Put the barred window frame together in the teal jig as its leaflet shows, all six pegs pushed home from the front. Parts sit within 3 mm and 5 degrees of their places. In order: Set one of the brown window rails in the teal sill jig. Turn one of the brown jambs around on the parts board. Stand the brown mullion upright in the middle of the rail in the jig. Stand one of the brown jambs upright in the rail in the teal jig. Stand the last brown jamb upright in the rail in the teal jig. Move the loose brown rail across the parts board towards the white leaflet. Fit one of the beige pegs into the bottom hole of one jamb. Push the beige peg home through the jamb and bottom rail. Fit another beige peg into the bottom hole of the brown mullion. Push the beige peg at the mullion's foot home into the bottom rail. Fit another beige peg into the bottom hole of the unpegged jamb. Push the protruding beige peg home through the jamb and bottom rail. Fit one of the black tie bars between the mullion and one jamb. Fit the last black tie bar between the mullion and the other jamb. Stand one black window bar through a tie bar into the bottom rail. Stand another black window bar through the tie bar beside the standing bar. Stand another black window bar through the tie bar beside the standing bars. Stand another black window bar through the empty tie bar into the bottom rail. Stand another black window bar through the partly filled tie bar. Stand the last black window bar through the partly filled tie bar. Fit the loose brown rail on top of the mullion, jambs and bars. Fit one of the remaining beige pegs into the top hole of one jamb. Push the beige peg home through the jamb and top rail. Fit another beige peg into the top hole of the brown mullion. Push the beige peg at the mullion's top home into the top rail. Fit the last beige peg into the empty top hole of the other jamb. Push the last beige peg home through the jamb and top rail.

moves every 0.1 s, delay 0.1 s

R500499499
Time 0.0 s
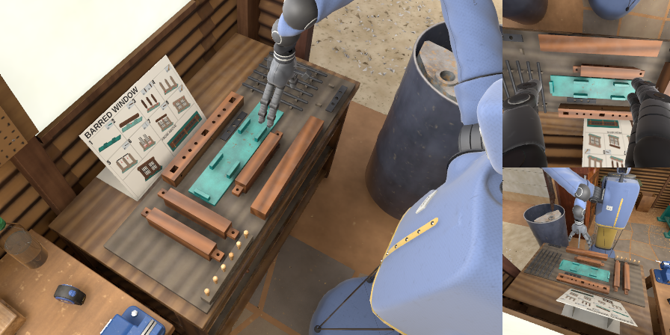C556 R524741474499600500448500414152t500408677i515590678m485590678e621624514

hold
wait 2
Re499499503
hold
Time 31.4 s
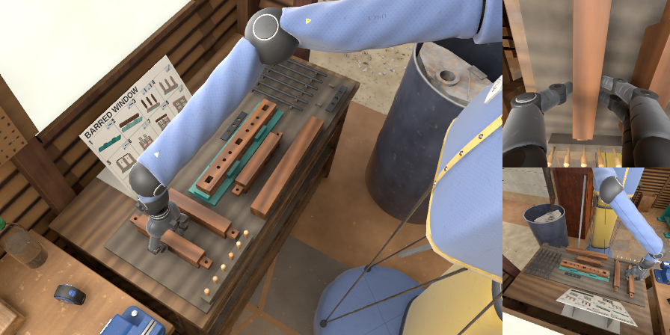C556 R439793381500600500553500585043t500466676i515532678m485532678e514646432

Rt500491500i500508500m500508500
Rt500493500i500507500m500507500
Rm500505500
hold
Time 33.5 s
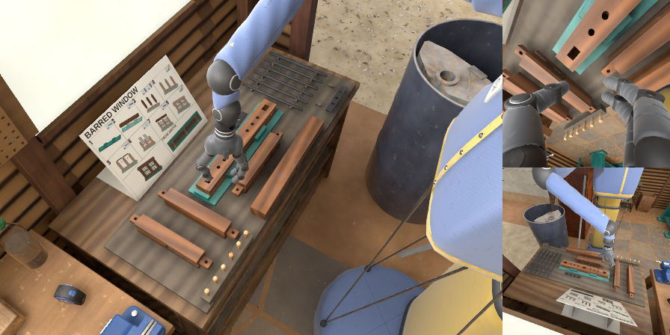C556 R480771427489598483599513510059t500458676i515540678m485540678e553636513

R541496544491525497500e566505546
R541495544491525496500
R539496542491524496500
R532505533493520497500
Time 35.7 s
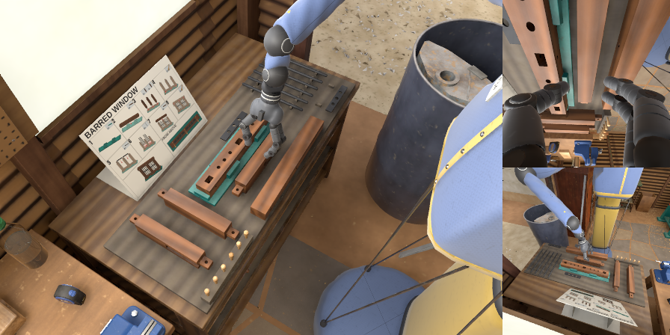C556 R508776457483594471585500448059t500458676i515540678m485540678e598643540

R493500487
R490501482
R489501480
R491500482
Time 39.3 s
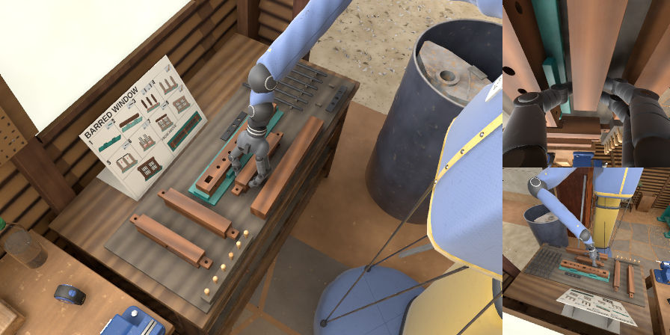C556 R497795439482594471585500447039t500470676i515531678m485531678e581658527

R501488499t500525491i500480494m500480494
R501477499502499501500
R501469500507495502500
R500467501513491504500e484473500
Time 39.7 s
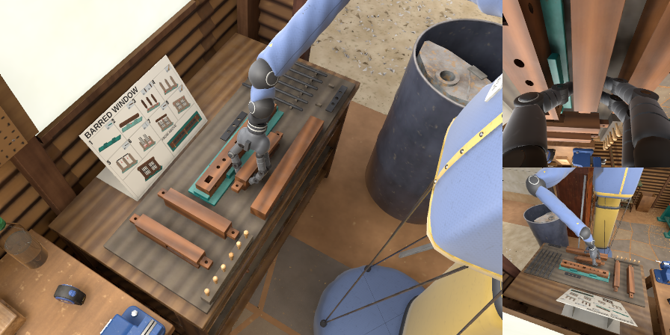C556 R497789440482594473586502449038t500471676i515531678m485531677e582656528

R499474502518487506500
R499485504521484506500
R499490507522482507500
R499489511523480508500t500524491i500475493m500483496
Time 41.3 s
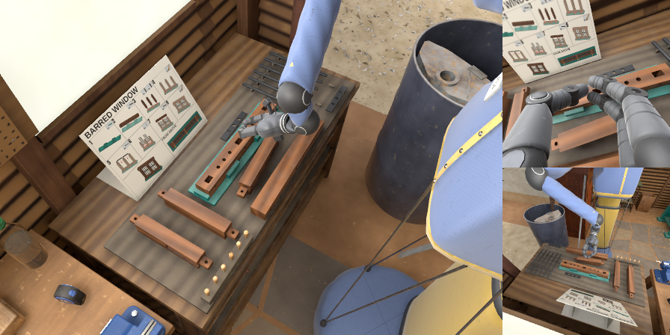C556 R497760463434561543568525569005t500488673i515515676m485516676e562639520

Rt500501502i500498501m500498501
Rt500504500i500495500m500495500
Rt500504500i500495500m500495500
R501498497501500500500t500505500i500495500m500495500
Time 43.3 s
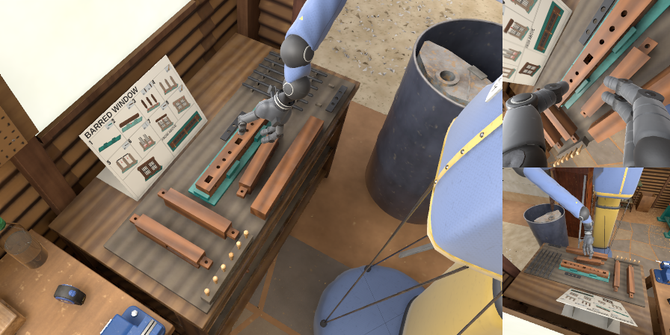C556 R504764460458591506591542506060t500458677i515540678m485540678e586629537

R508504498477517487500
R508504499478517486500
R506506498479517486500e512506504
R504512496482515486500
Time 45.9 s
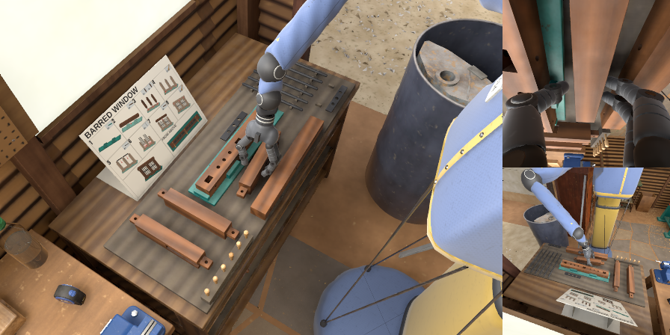C556 R505795450485594470589500455060t500458677i515540678m485540678e585649532

Rt500506500i500495500m500495500
Rt500506500i500494500m500494500
Rt500506500i500494500m500494500
Rt500506500i500500499m500500499
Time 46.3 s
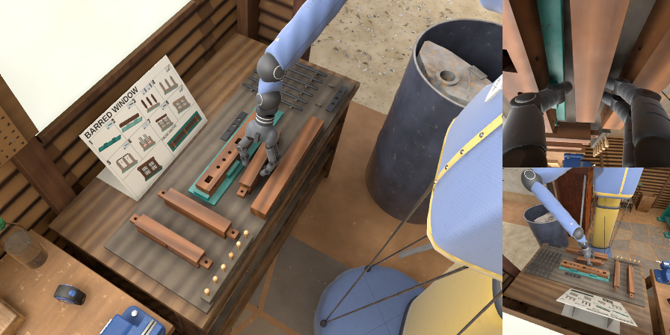C556 R505795450485594470589500455048t500465677i515535679m485535678e585649532

Rt500506499i500501499m500501499
Rt500501499i500499499m500499499
Rt500509497i500490498m500490498
Rt500518494i500482496m500482496
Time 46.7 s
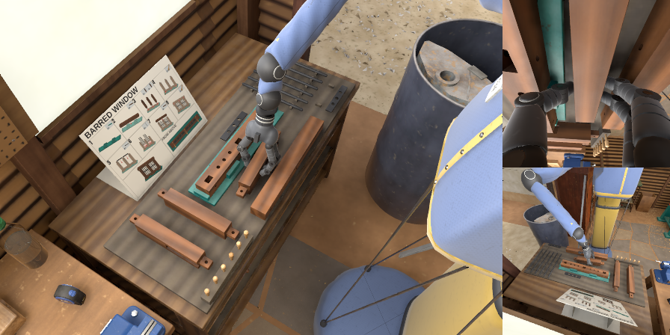C556 R505795450485594470589500455042t500470677i515535678m485535678e585649532

R501496499t500525490i500478494m500478494
R501486499m500480495
R500475499502498501500
R500467502508494504500
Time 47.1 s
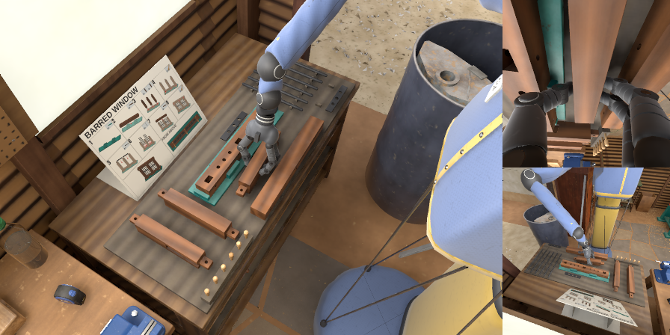C556 R505793450485594470589500455038t500471676i515531678m485531677e586648533

R499464505514489507500t500524491
R499473506519485509500e486474499
R498484506522483510500
R498488507523482511500
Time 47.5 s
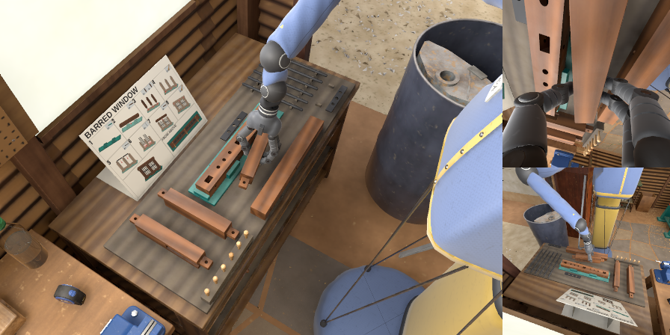C556 R505780453479597485594516471038t500471676i515532678m485531678e583638534

R497487507523481511500
R498486507523481510500
R497485506524482510500
R497484505525482509500e488506491
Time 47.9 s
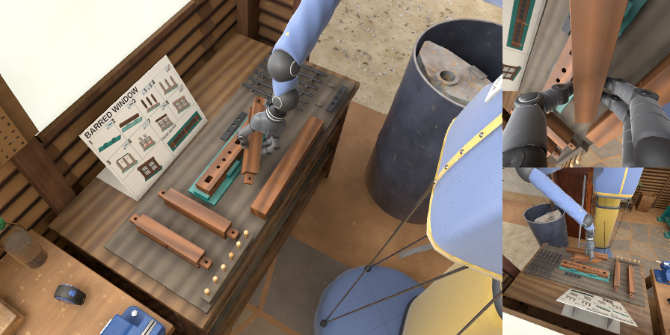C556 R503775457464593509593535506038t500471676i515532678m485531678e576633531

R497483505526483508500e488509491
R498483505526484508500e477499485
R497482505526484508500e467488479
R496481505527484508500e469493477
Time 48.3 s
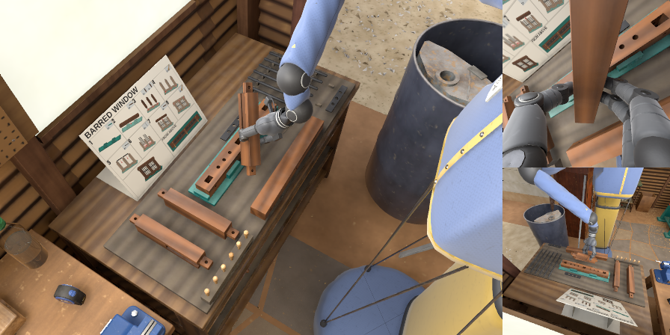C556 R501768461448580530582538543038t500471676i515532678m485532678e569634526

R496479505528485508500
R497478505528486508500
R497477506528487508500
R497479505526489507500
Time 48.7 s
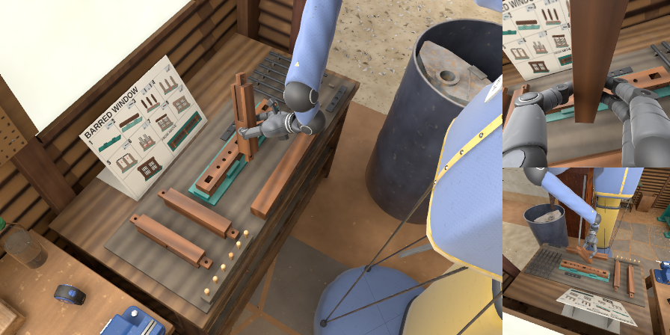C556 R499759464431558543565523573038t500471676i515532678m485531678e560635519

R498483504522492507500
R499493502516495506500
R499502500510497504500
hold
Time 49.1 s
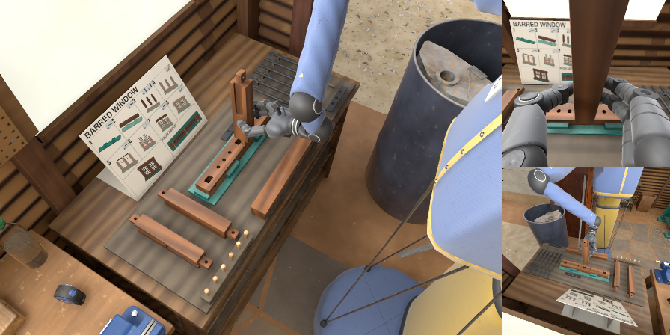C556 R498752467421537549553503585038t500471676i515532678m485531678e564647519

R500500498502500501500
hold
hold
hold
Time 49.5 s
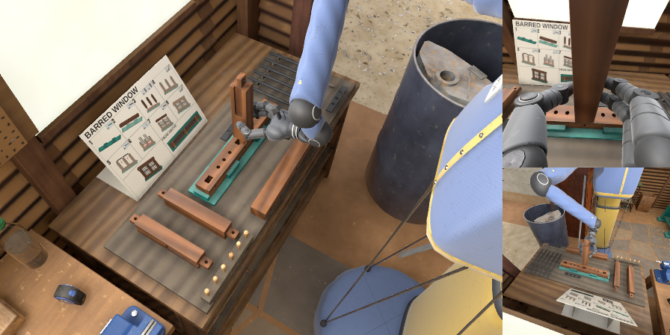C556 R497754467420533549552500585038t500471676i515532678m485531678e563649518

hold
hold
hold
R495500503
R489503507501501500500
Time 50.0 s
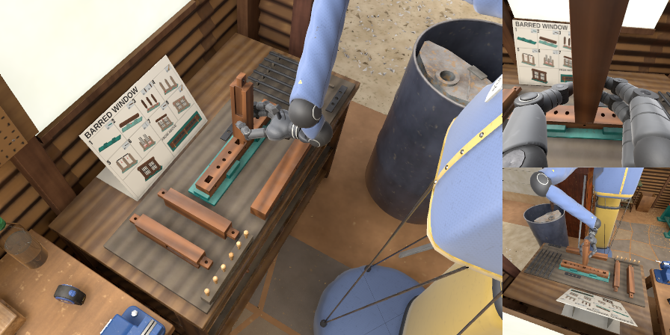C556 R497754467420534549552500585038t500471676i515532678m485531678e563649518

R489506506501502500500
R494508504
R498504502
hold
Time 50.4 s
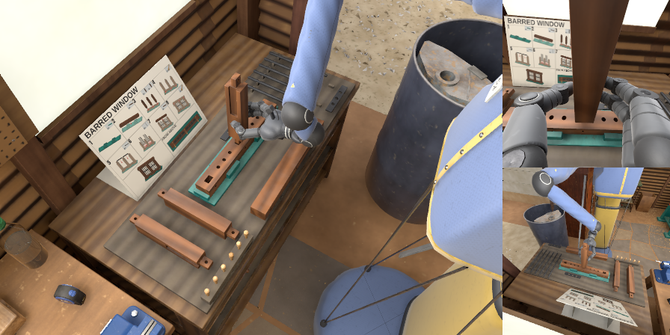C556 R493757470420533551554499584038t500471676i515532678m485531678e559647515

R501497498
hold
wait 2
R501498498
R501498497
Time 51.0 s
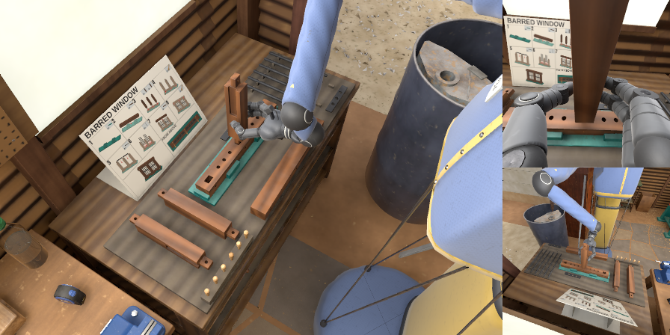C556 R493757470421533551554499584038t500471676i515532678m485531678e558647514

hold
hold
hold
R501499498
hold
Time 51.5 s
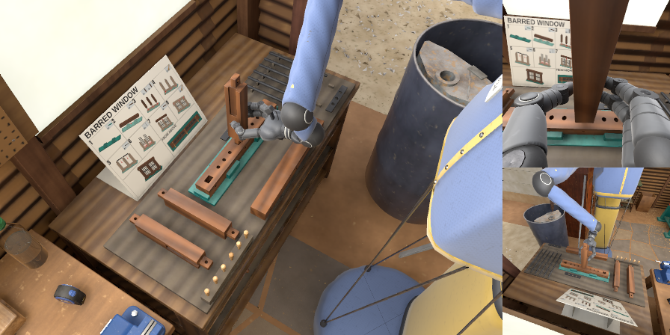C556 R493758470421533551554499584038t500471676i515532678m485531678e559647514

R501500498
R501502499
R502503499
R501503498
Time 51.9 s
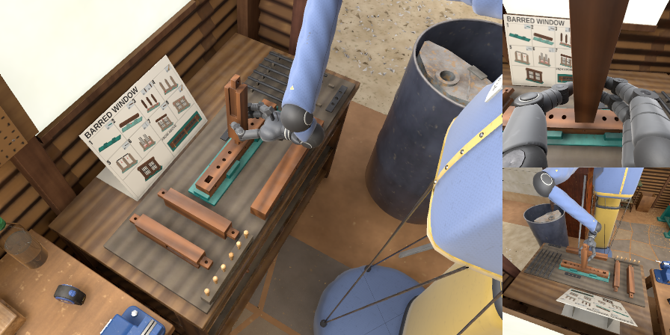C556 R493759470421533551554499584038t500471676i515532678m485532678e558648514

R501503498
R501503498
R501503498
R501503497
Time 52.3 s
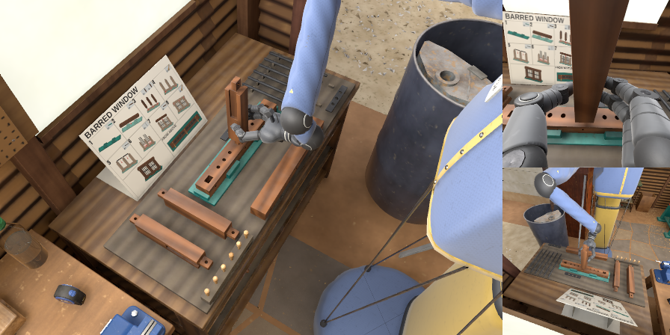C556 R493761470421533551554499584038t500471676i515532678m485531678e557648512

R501503498
R501503498
R501503498
R501503498
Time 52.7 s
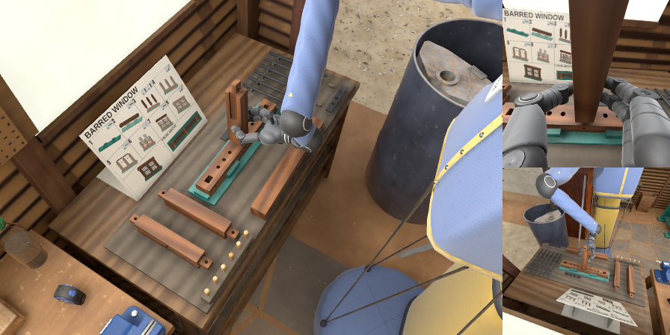C556 R493763470421533551554499584038t500471676i515532678m485532678e555649510

R501503498
R501503498
R501503498
R501503498
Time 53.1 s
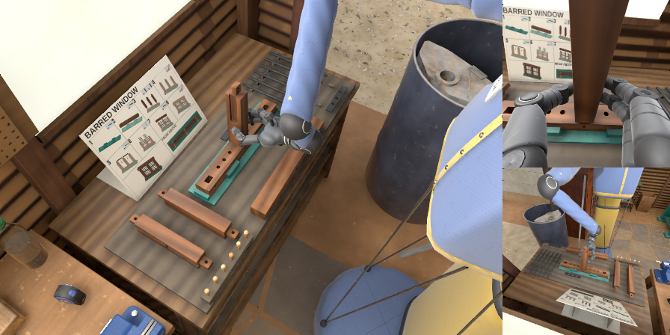C556 R493766470421533551554499584038t500471676i515532678m485531678e554650509

R501503498
R501503498
R501502498
R501498499
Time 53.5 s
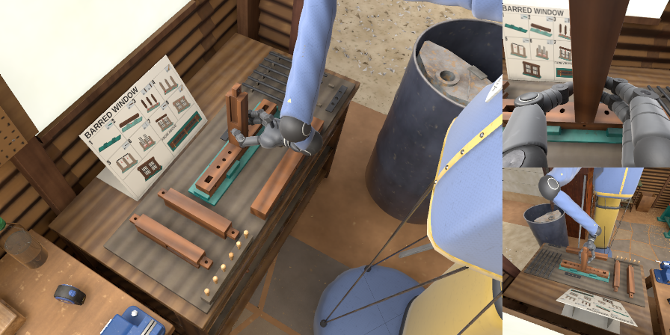C556 R493767470420533551554499584038t500471676i515532678m485532678e553651508

hold
R500498498
hold
Rm500479494
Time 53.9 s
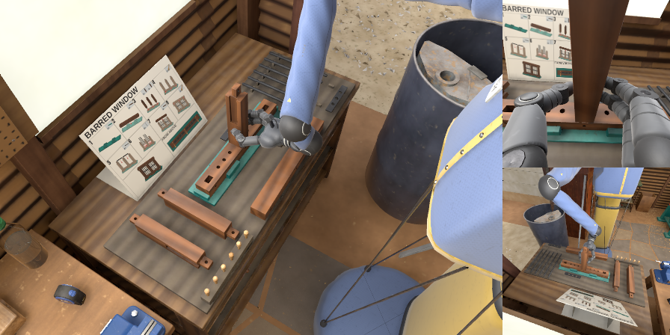C556 R493767470421533551554499584038t500471676i515532678m485532678e553651508

hold
R501499498t500521493i500482495m500481495
Rt500510497i500492498m500492498
Rt500499500i500501500m500501500
Rt500498500i500502500m500502500
Rt500497500i500503500m500503500
Rt500497500i500503500m500503500
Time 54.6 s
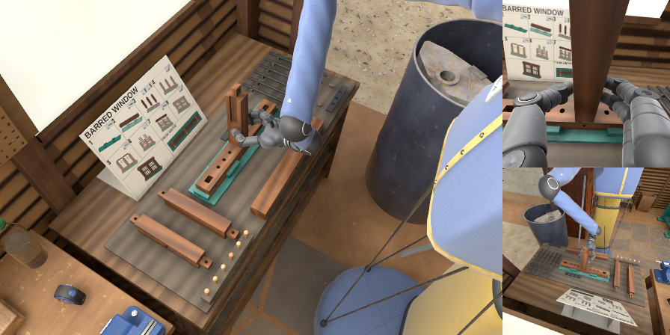C556 R493767470421533551554499584042t500469676i515534678m485533678e553651508

Rt500490500i500508500m500508500
Ri500505500m500505500
hold
Rm500501500
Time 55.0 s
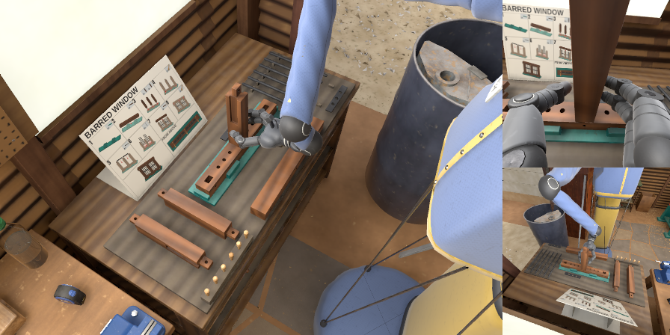C556 R493767470421533551554499584057t500461676i515540678m485540678e553651508

R501498498
R507496494
R516493488
R525489482
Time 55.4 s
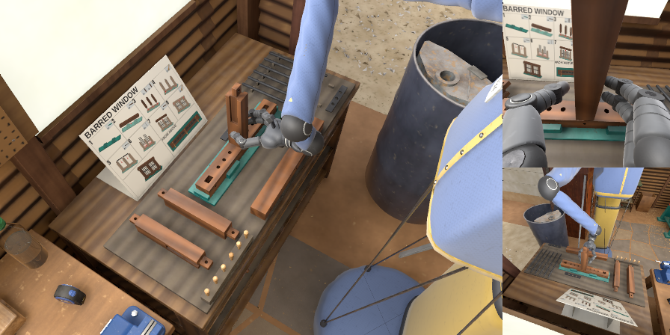C556 R495766469421533551554499584059t500459676i515540678m485540678e555652509

R532485477
R520485468497497496500
R499488458492494489500
R477492453489494483500
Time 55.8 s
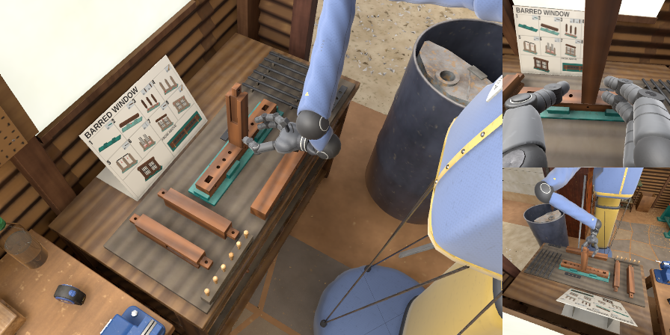C556 R504761458421539548552500585059t500459676i515540678m485540678e568661517

R463496454487496478500e468468488
R458498453486497476500e469472485
R458497452485498475500e466475479
R457495451485499475500e464476475
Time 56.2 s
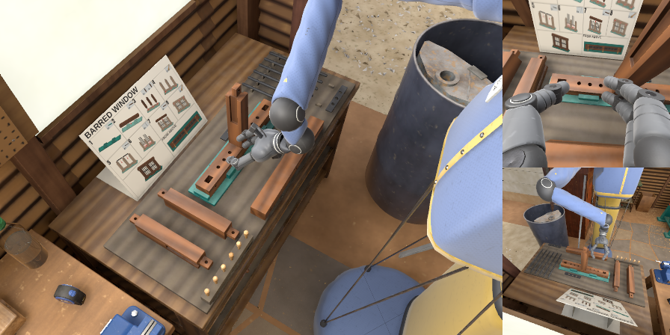C556 R489762439437570534548501588059t500459676i515540678m485540678e560655512

R458497456486500474500e469485474
R460500459486501473500
R462502463485501473500
R464504466484502474500
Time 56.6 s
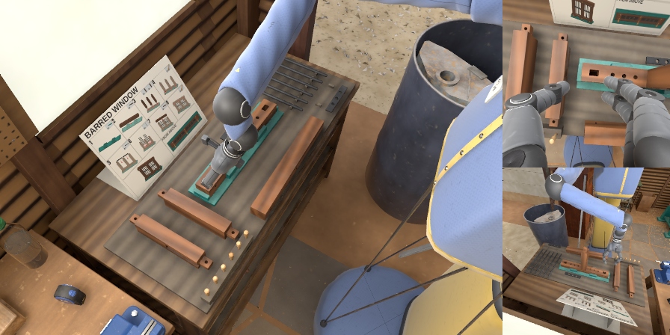C556 R471763420470594517549500587059t500459676i515540678m485540678e544648499

R469507472485502475500
R475511476486502477500e471501454
R481519479488502480500e470494451
R487523484491502485500e474494454
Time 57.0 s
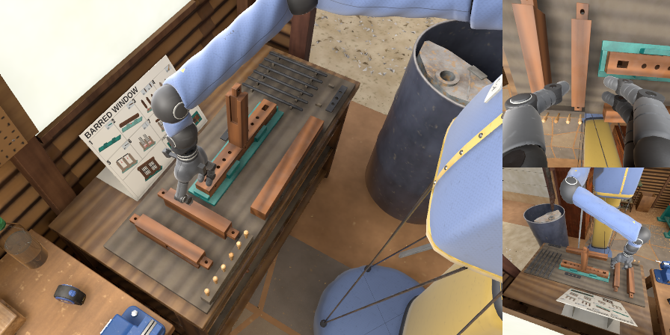C556 R459768408507600496552500586059t500459676i515540678m485540678e532649481

R495522490495501492500e484496469
R501516496e492498484
R503507499500500500500e497499493
hold
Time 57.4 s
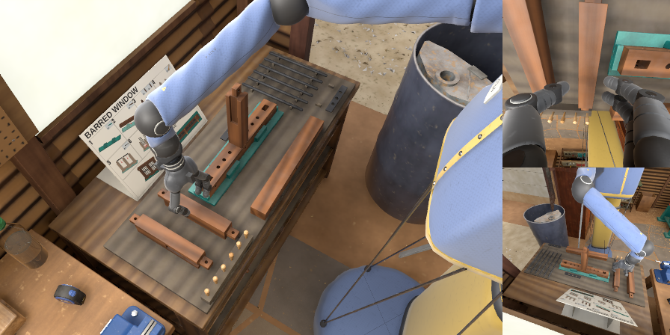C556 R457777404518598490553499585059t500459676i515540678m485540678e524646467

hold
hold
hold
R503507497
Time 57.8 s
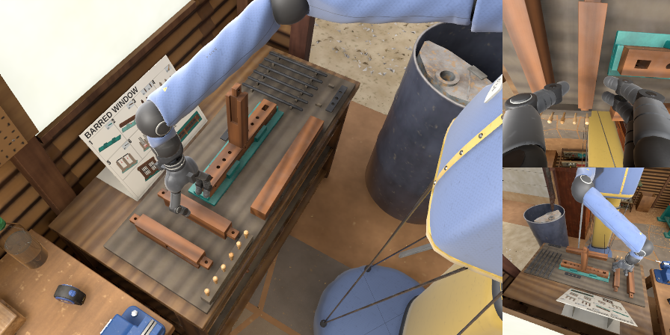C556 R457777404517598490553500585059t500459676i515540678m485540678e524646467

R506515496
R509523495
R510527494
R509527495
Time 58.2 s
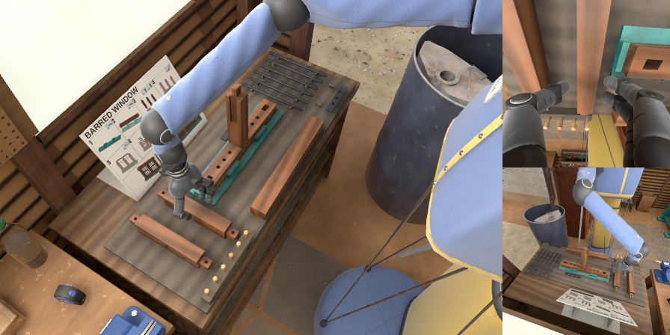C556 R460785403518598490553499585059t500459676i515540678m485540678e524650465

R507524496
R505519496
R503514497
R502507498
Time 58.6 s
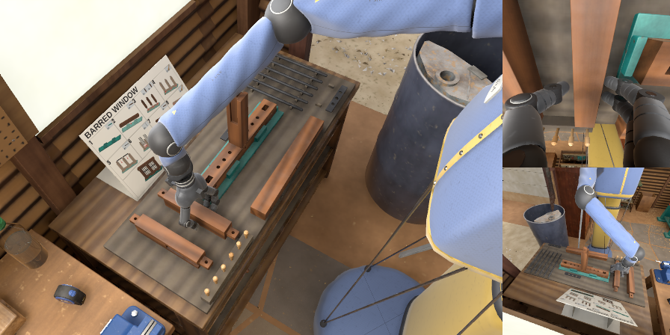C556 R462795402518598490553499585059t500459676i515540678m485540678e526657463

hold
hold
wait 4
R501499500
hold
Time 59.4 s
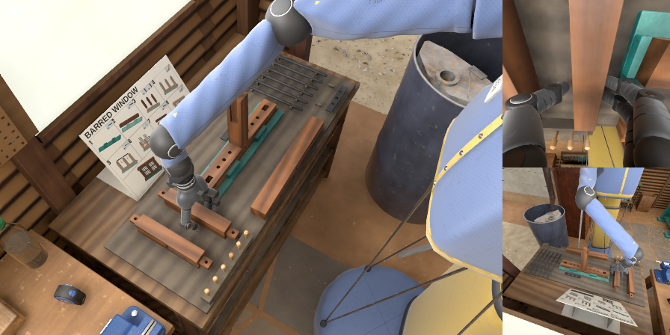C556 R462796401517598490553499585059t500459676i515540678m485540678e526658462

hold
hold
Rt500504500i500495500m500495500
hold
Rt500504500i500495500m500495500
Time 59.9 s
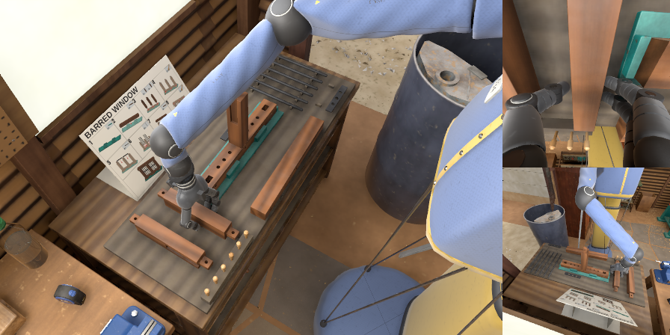C556 R463797402517598490553499585055t500460676i515538678m485538678e526658462

Rt500504500i500495500m500495500
Rt500504500i500495500m500495500
Rt500504500i500495500m500495500
Rt500504500i500495500m500495500
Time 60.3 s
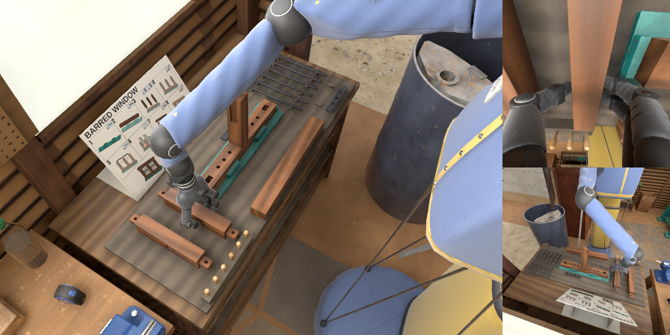C556 R463797402517598490553499585045t500465676i515532678m485532678e526658462

Rt500504500i500501500m500500499
Ri500497499m500497499
Rt500513496i500489497m500489497
Rt500521493i500481495m500481495
R500498499t500524491i500480494m500480494
R500492499t500524491i500480494m500480494
